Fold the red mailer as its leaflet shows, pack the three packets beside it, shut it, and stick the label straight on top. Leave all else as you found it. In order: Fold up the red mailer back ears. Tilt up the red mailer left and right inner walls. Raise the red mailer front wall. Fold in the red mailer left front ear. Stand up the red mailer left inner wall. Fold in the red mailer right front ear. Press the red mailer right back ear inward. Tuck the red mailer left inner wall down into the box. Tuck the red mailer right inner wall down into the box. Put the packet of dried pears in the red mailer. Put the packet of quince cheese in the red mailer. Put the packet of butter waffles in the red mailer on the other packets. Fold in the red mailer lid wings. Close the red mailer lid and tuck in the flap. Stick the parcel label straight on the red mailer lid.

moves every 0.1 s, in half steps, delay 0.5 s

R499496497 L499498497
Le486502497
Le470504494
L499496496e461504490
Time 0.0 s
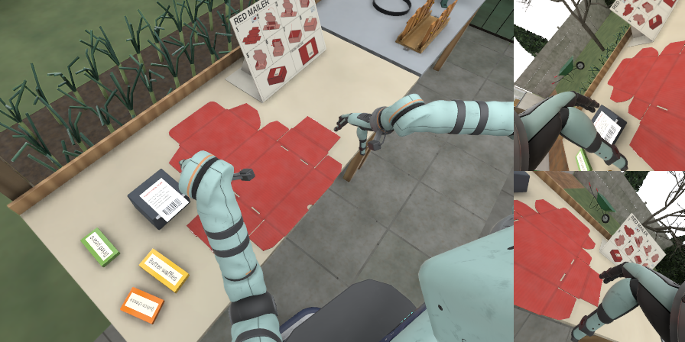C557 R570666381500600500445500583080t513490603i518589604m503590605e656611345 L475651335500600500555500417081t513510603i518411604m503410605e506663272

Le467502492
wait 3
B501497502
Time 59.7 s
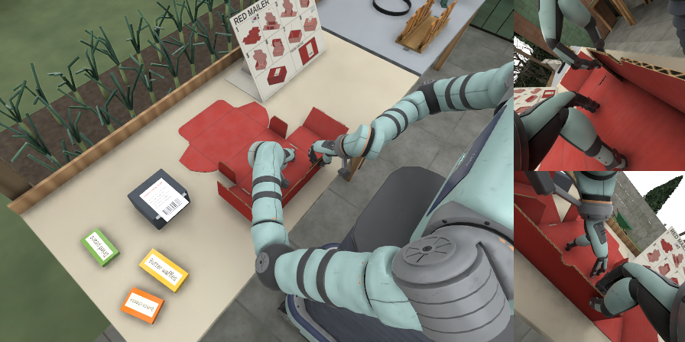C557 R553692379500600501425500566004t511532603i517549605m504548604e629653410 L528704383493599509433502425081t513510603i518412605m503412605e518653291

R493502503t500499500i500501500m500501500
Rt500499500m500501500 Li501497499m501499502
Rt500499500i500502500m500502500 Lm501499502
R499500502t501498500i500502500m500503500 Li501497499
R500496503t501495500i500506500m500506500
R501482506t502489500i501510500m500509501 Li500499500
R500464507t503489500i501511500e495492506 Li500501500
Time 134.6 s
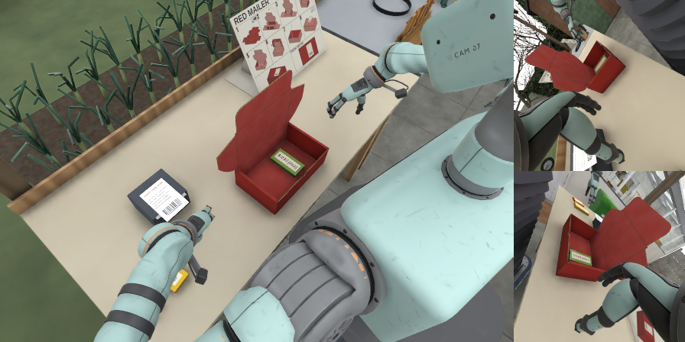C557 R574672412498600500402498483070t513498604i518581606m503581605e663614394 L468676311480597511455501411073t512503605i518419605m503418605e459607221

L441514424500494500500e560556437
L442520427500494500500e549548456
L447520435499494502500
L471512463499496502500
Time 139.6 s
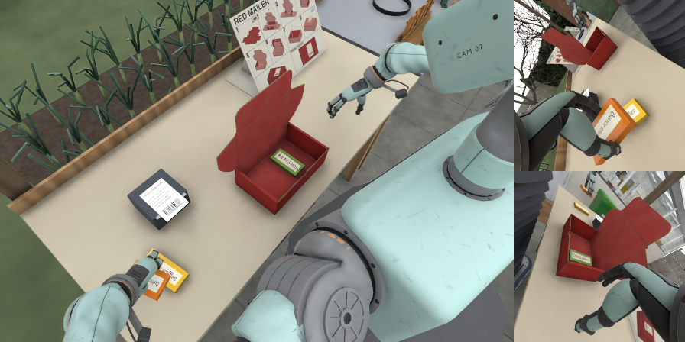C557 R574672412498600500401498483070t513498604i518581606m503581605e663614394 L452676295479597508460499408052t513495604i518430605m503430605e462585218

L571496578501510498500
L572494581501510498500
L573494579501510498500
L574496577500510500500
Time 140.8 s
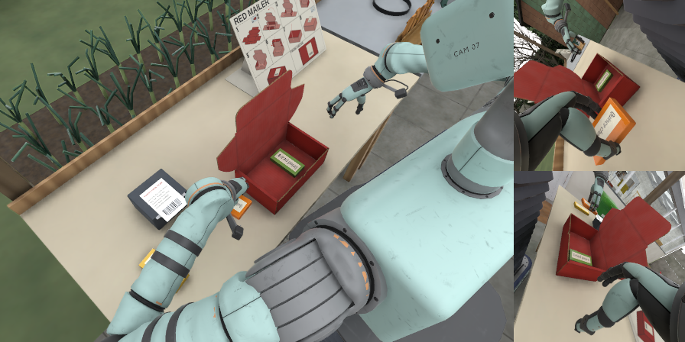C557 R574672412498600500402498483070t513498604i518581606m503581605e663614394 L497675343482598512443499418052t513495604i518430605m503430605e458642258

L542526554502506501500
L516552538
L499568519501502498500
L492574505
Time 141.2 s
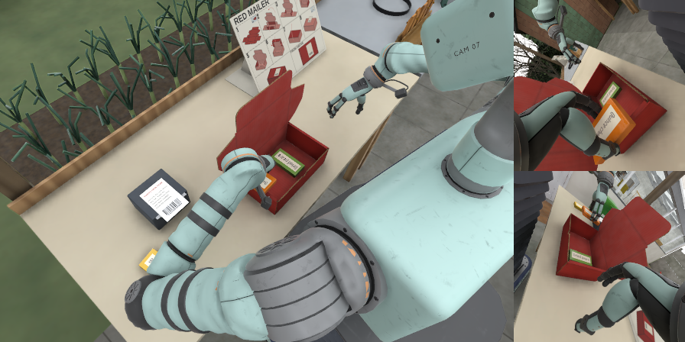C557 R574672412498600500402498483070t513498604i518581606m503581605e663614394 L513675360482598513437499422053t512495605i518430605m504429606e465650282

L490574498
L493568497
L496552499
L499534497
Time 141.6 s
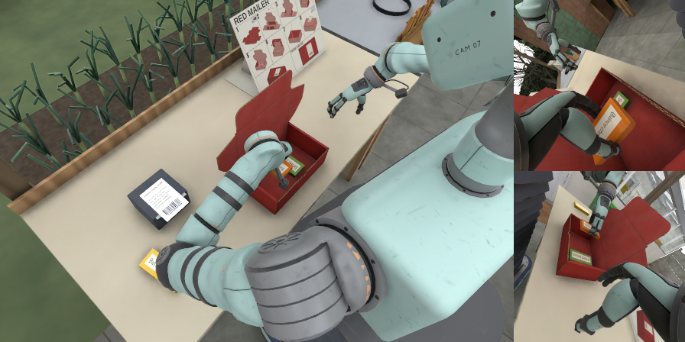C557 R574672412498600500402498483070t513498604i518581606m503581605e663614394 L521684372482597514434499425052t513495605i518430606m504430605e472654290

L499516497
hold
hold
L497498497t500493500i500504500m500502500
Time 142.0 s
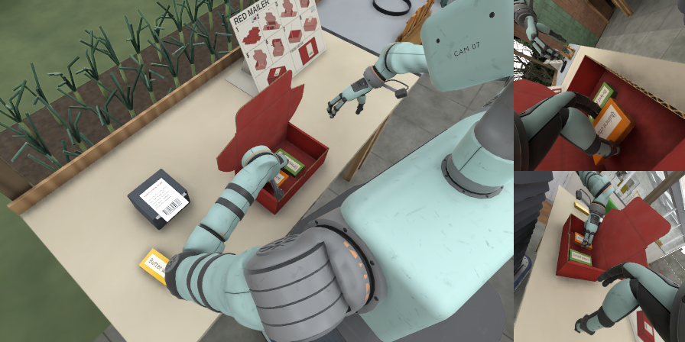C557 R574672412498600500402498483070t513498604i518581606m503581605e663614393 L520700373483598514434499425053t513495605i518430606m504430605e476657286

L497496497t501500500i501500500m500501500
L499494497t500501500i500499500m500499500
L499488497t500502500i500499500m500498500
L500464496t500502500i499498500m500497500
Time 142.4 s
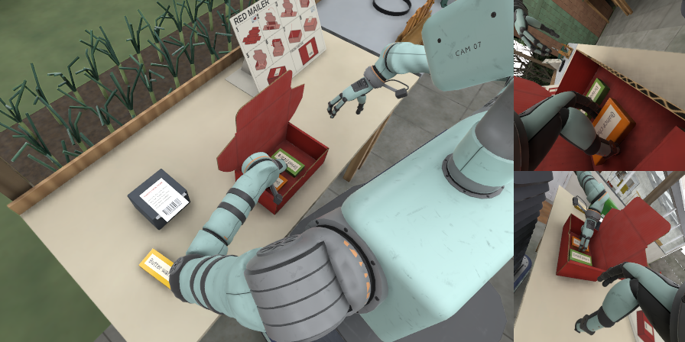C557 R574672412498600500402498483070t513498604i518581606m503581605e663614394 L520703373483598514434499425053t513495605i518430606m504430605e476658286

L501440496t500503500i500497500m500497500
L501432496t500504500i500493500m500493500
L502432494t500502500e489488513
L504430495
L497434490t500499500m500499500
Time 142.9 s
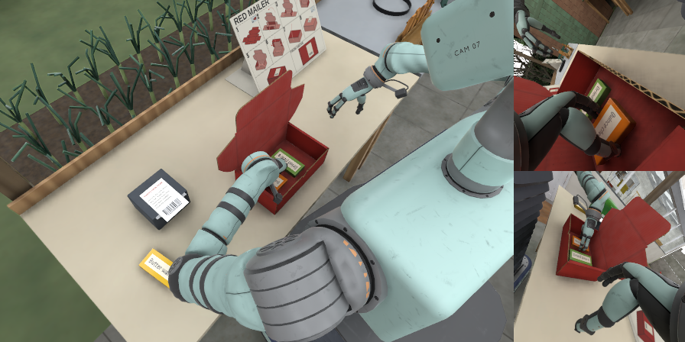C557 R574672412498600500402498483070t513498604i518581606m503581605e663614394 L520699373483598514434500425057t513498605i518428606m504427605e475657286

L468454466500498500500t500497500i500502500m500502500
L442476440500496500500t500499500i500500499m500501500
L429486426500496500500t500497500i500501500m500501500
L426488425500496500500t500501500i500499500m500499500
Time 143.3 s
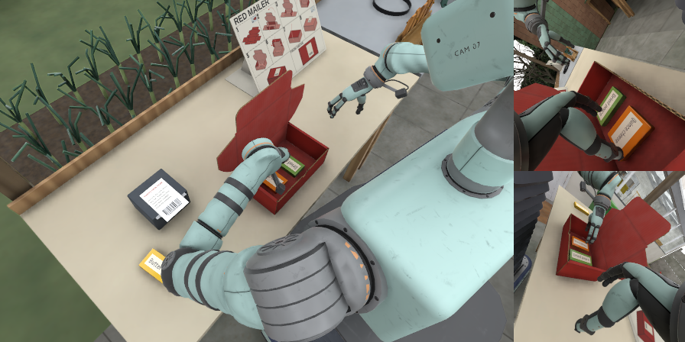C557 R574672412498600500402498483070t513498604i518581606m503581605e663614394 L521685372483598514434500425067t513501605i518422606m504421605e472654289

L425490427500496500500e464464403
L427492428498494499500
L427494428
L427496428500496500500
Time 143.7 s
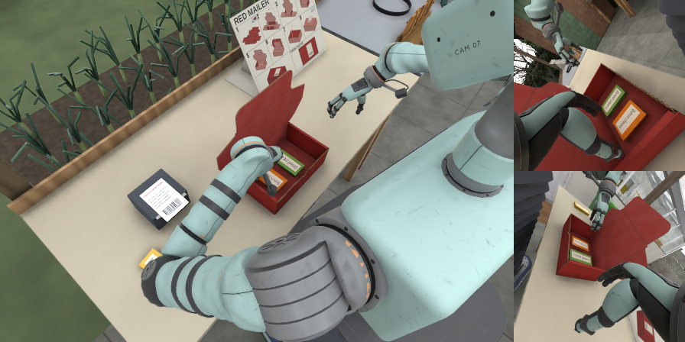C557 R574672412498600500402498483070t513498604i518581606m503581605e663614394 L508677359482597514436500423064t513498605i518422605m504422605e463648278

L428498426500494500500
L428500426e495428411
L427500428499496502500
L429502428499494502500
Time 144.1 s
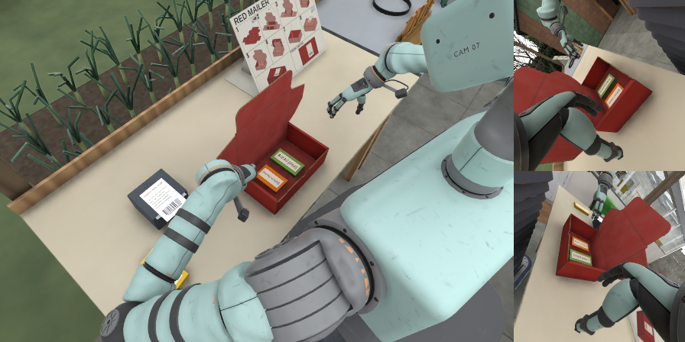C557 R574672412498600500402498483070t513498604i518581606m503581605e663614393 L492676343483598514439500421066t513500605i518422605m504421605e456638256

L430506431
L432510432500496500500
L433512434500496500500e512434464
L435514435499496502500e514454473
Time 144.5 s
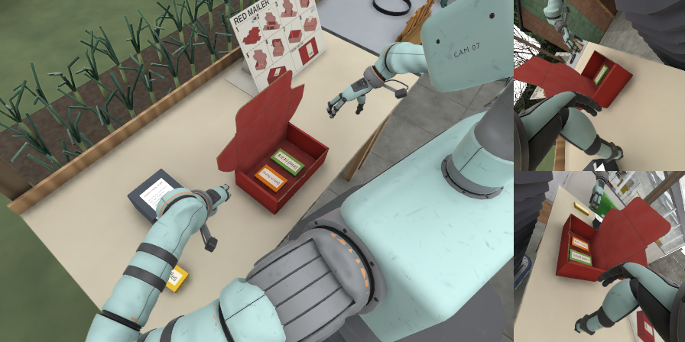C557 R574672412498600500402498483070t513498604i518581606m503581605e663614394 L477676329482597513441500419066t513500605i518422605m504421605e454621236

L435514435499496502500e517468472
L440514437500496500500
L464508461
hold
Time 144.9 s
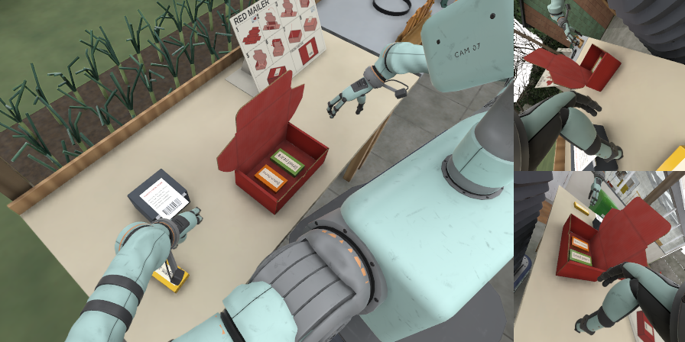C557 R574672412498600500402498483070t513498604i518581606m503581605e663614394 L462678314482598513444500417066t513500605i518422605m504421605e456604225

L501498498
hold
L503502499t500504500i500496500m500497500
L501530498m500496500
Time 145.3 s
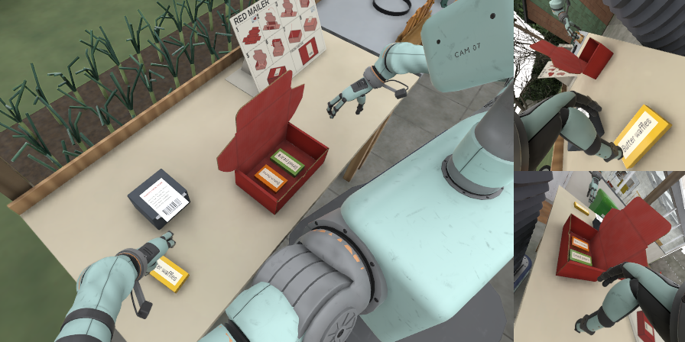C557 R574672412498600500402498483070t513498604i518581606m503581605e663614394 L450682302482598512446501416066t513500605i518422606m504421605e460600220

L501562498
L503572499
L503568499
L503556499
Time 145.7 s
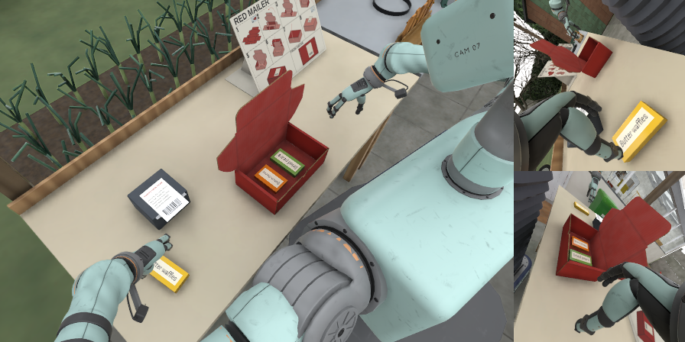C557 R574672412498600500402498483070t513498604i518581606m503581605e663614394 L449682302481598512446500416067t513501605i518421606m504421605e460601219

L503540499
L503520499
hold
hold
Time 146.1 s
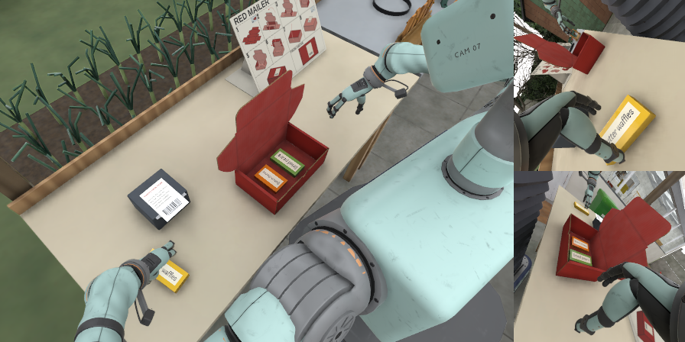C557 R573672412498600500402498483070t513498604i518581606m503581605e663614394 L449697302482598512446501416074t513504605i518418605m503417605e462616220

L501496498t500498500i500502500m500502500
Lt500496500i500504500m500505500
Li500504500
Lt500496500i500504500m500505500
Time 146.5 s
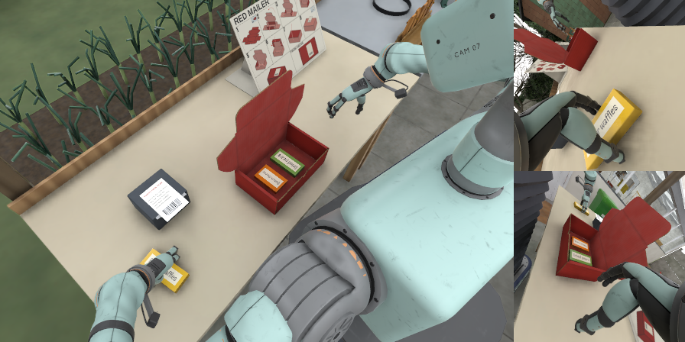C557 R574672412498600500402498483070t513498604i518581606m503581605e663614394 L450703302482598512446500416074t513504605i518418605m503417605e463621221

Lt500496500i500504500m500505500
Li500504500m500505500
Lt500497500i500504500m500505500
Lt500497500i500504500m500505500
Lt500497500i500504500m500505500
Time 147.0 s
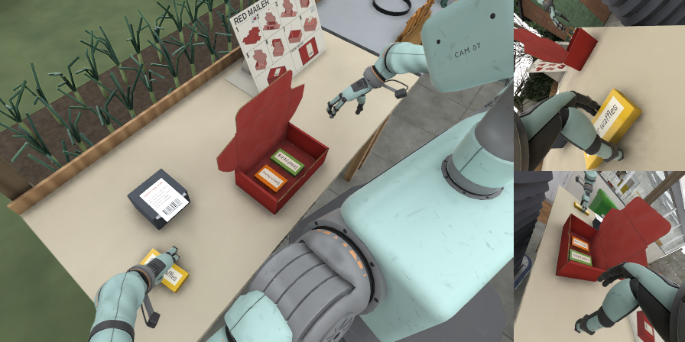C557 R574672412498600500402498483070t513498604i518581606m503581605e663614394 L450703302481598512446500416066t513500605i518422606m504422605e463621221

Lt500497500i500504500m500505500
Lt500496500i500504500m500501500
Lt500501500i500505500
Lt500499500i500501500m500501500
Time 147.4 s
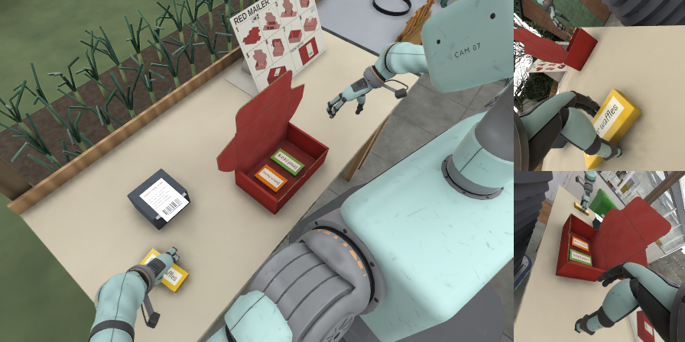C557 R574672412498600500402498483070t513498604i518581606m503581605e663614394 L450703302481598512446500416057t513496605i518427605m504428605e463621221

Lt500494500i500503500m500504499
Lt500488499i500505499m500505499
Lt500486499i500507499
Lt500486499i500508499m500506499
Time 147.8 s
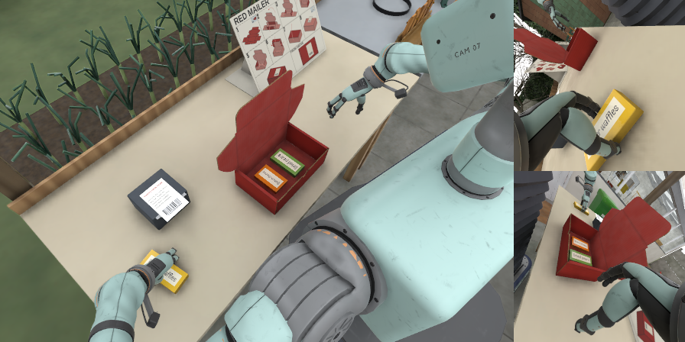C557 R574672412498600500402498483070t513498604i518581606m503581605e663614394 L450703302481598512446500416052t513495605i518431606m504430606e463621221

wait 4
L501496498
hold
hold
L501474498
L501450498
L503432497
L503416499
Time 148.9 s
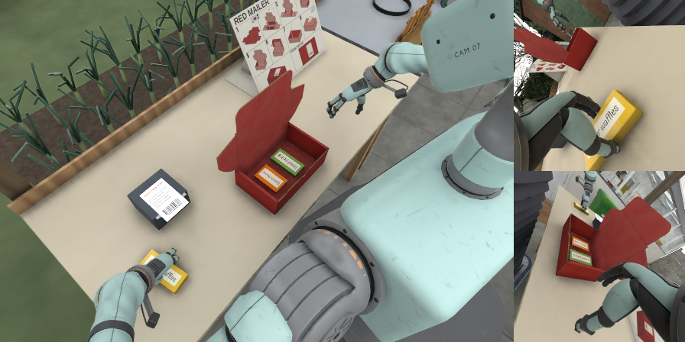C557 R573672412498600500402498483070t513498604i518581606m503581605e663614394 L449703302481598512446500416049t513493604i518432605m504432605e463621221

L501410498
Re500502500 L505414504500498500500e487410506
L525442531499490497500
L545470557500482496500
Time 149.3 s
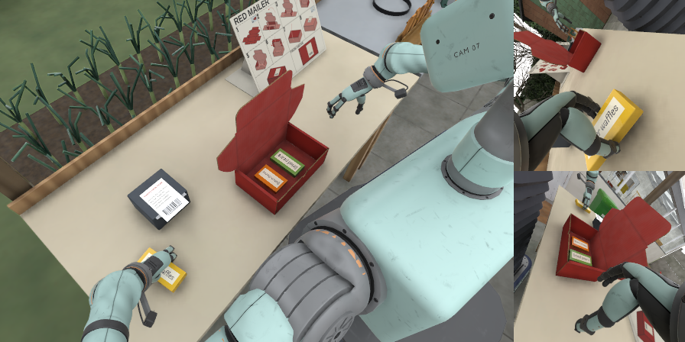C557 R573672412498600500402498483070t513498604i518581606m503581605e663614394 L449694302481597512446500416049t513493604i518432605m504432605e462613220

L551480568500480494500e474516535
L554482572500478494500e487562517
L555484570500476494500e495596519
L555482570500476494500e496604533
